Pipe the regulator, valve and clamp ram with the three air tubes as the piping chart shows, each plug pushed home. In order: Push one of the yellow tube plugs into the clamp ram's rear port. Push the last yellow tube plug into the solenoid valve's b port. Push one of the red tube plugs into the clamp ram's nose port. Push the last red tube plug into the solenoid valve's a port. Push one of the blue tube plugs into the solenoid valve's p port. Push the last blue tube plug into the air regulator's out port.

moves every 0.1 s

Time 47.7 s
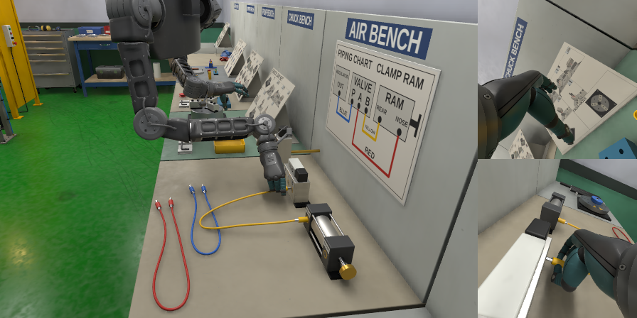C526 R537641479524597500501500400001t516535605i519557607m506545563r490543556e435587493 L499606619547571552418557497096t515512623i521394624m504394625r487393622e424559675

Rt505521489
hold
hold
R503498501
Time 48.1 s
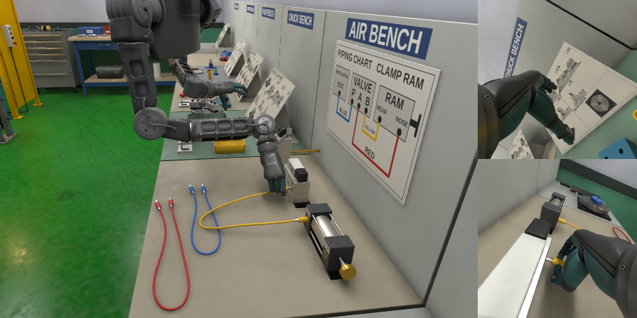C526 R537641479524597500501500400001t516535605i519557607m506545563r490543556e435587493 L499606619547571552418557497096t515512623i521394624m504394625r487393622e424559675

R500498501
R498499501
R496500500
hold
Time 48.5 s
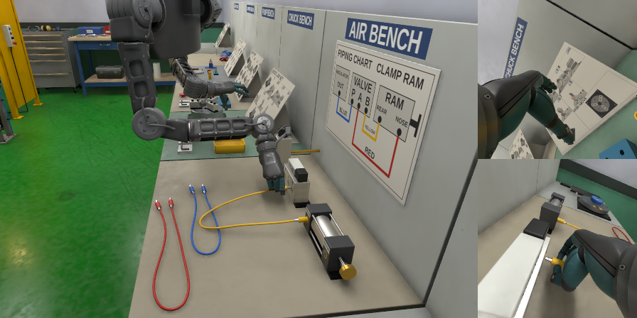C526 R536641480524597500501500400002t517534606i519557607m506545563r490543556e434587493 L499606619547571552418557497096t515512623i521394624m504394625r487393622e424559675

hold
hold
hold
R500502500500501503500
R500503500500502505500
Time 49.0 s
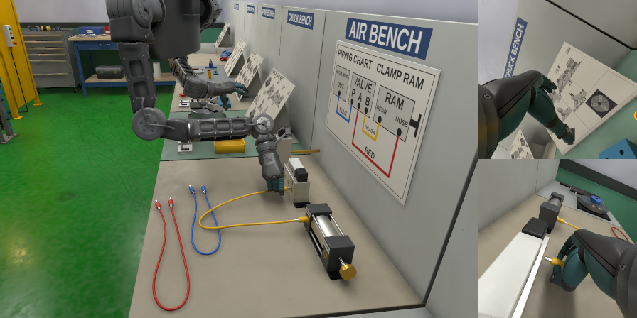C526 R536641479522597500501500400002t518534606i519557607m506545563r490543556e434587493 L499606619547571552418557497096t515512623i521394624m504394625r487393622e424559675

R502502500500501504500e509498498
R503501500t505522488
R504500500
R505500501
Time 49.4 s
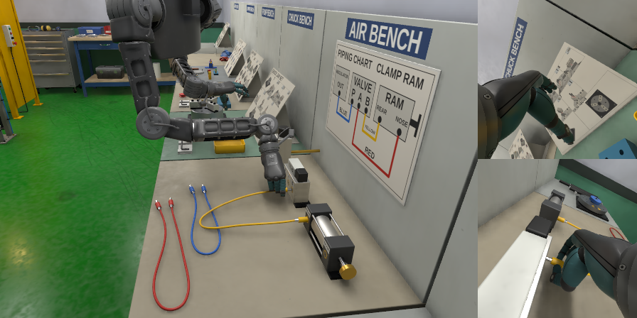C526 R537642479519598500500500400002t518534606i519557607m506545563r490543556e437587493 L499606619547571552418557497096t515512623i521394624m504394625r487393622e424559675

R505499501
R506498501
R506498501
hold
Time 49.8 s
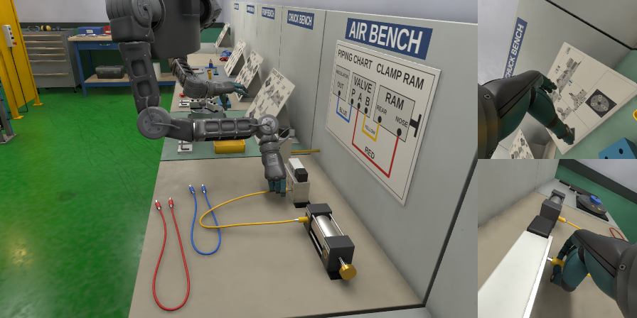C526 R537642479519598500500500400002t517534606i519557607m506545563r490543556e438586493 L499606619547571552418557497096t515512623i521394624m504394625r487393622e424559675

hold
R503498501
R501499501
R499499500
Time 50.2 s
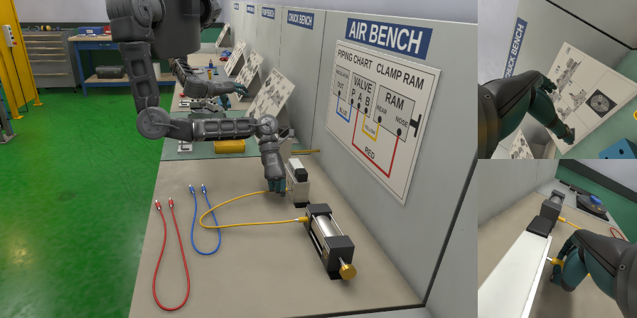C526 R537642479519598500500500400002t518534606i519557607m506545563r490543556e437587493 L499606619547571552418557497096t515512623i521394624m504394625r487393622e424559675

R497499500
hold
R498500500
hold
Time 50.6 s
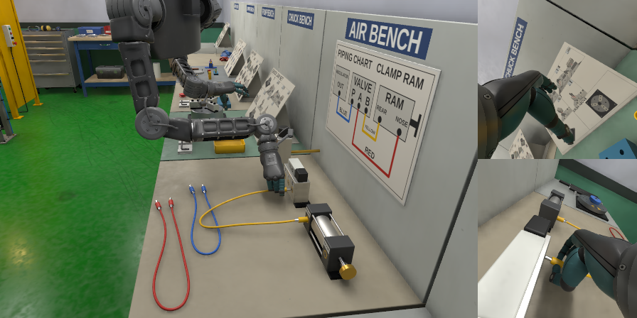C526 R536642479519598500500500400002t519534606i519556607m506545563r490543556e436587493 L499606619547571552418557497096t515512623i521394624m504394625r487393622e424559675

hold
hold
R500498498500495499500
R500497496500491498500
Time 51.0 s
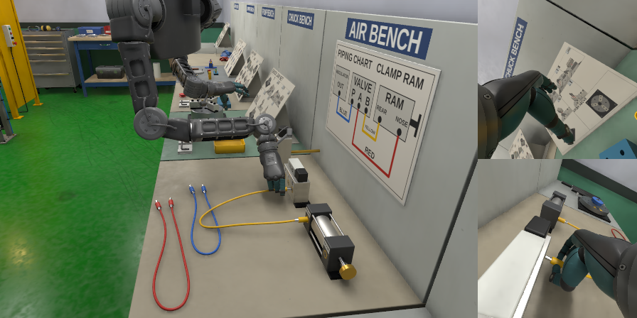C526 R536641479520598501503500400002t519534606i519556607m506545563r490543556e435587492 L499606619547571552418557497096t515512623i521394624m504394625r487393622e424559675

R501498496500493499500
R503499499
R505499501t503523487i505480485
R505500501
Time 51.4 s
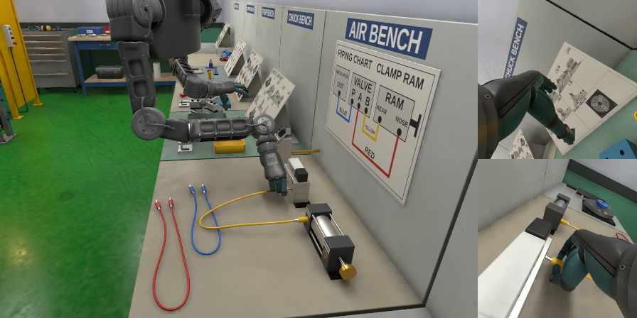C526 R537641479520598502509500400002t519534606i519556607m506545563r490543556e434586490 L499606619547571552418557497096t515512623i521394624m504394625r487393622e424559675

R505499500
R506499501
hold
hold
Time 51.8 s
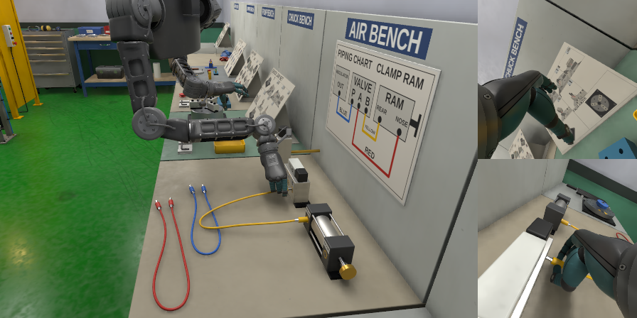C526 R537641478520598502509500400002t517534606i519557607m506545563r490543556e435586491 L499606619547571552418557497096t515512623i521394624m504394625r487393622e424559675

hold
R502498501
R500498501
R498499500
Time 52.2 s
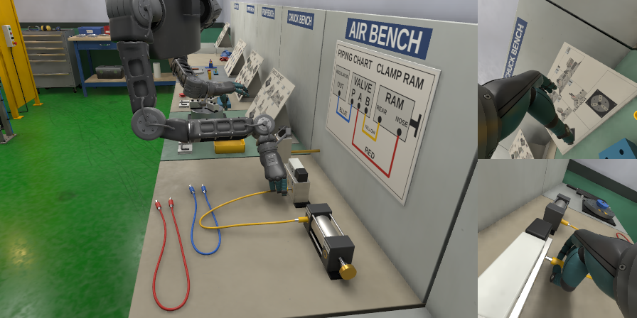C526 R537641478521598502509500400002t518534606i519557607m506545563r490543556e434586490 L499606619547571552418557497096t515512623i521394624m504394625r487393622e424559675

R496500500
hold
hold
hold
hold
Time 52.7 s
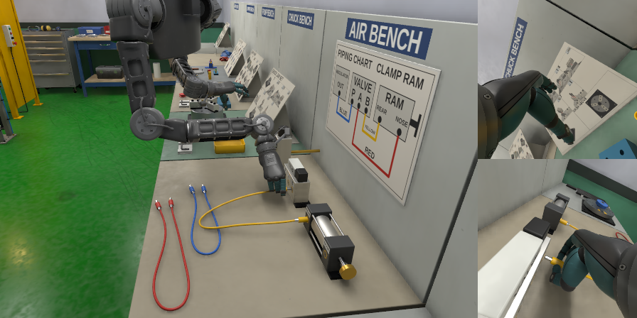C526 R536641478521598502509500400002t519534606i519556607m506545563r490543556e433586490 L499606619547571552418557497096t515512623i521394624m504394625r487393622e424559675

R499502500500503502500
R500505500499505503500
R502503501499504502500
R504501501500502501500
